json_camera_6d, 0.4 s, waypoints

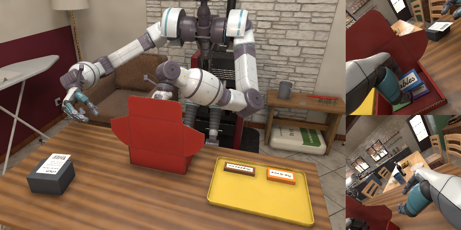R -332 3 1035, 79 58 -20, -50 41 -76, 19, tips 21 30 154, 23 86 155, 9 54 93. L -73 68 1066, 1 88 48, 30 -46 83, 32, tips 21 -21 153, 22 -92 155, 9 -56 78. Base. Camera 699, -1 -88 -48
{"right": {"position": [-0.332, 0.003, 1.035], "rotation": [0.358, -0.701, -0.617, -0.500, 0.414, -0.761], "gripper": 0.019, "thumb": [0.021, 0.030, 0.154], "index": [0.023, 0.086, 0.155], "middle": [0.009, 0.054, 0.093]}, "left": {"position": [-0.073, 0.068, 1.066], "rotation": [-0.952, -0.136, 0.273, 0.304, -0.461, 0.833], "gripper": 0.032, "thumb": [0.021, -0.021, 0.153], "index": [0.022, -0.092, 0.155], "middle": [0.009, -0.056, 0.078]}, "base": [0.000, 0.000, 0.000]}

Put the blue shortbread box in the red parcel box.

{"right": {"position": [-0.332, 0.002, 1.035], "rotation": [0.358, -0.701, -0.616, -0.499, 0.414, -0.761], "gripper": 0.020, "thumb": [0.021, 0.030, 0.154], "index": [0.023, 0.086, 0.155], "middle": [0.009, 0.054, 0.093]}, "left": {"position": [-0.071, 0.087, 1.074], "rotation": [-0.952, -0.137, 0.274, 0.307, -0.460, 0.833], "gripper": 0.017, "thumb": [0.023, -0.036, 0.151], "index": [0.024, -0.077, 0.153], "middle": [0.009, -0.056, 0.078]}, "base": [0.000, 0.000, 0.000]}
